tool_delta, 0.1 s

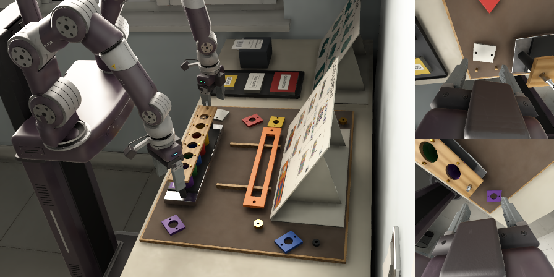R -214 926 1069, 0 100 1, 63 0 -78, 74. L -102 1001 1523, -1 100 0, -53 -1 -85, 74. Base. Camera 1071, -7 60 80, 99 12 0

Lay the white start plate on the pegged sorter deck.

R468523536499499517500 L513495520501500495500 B500500500
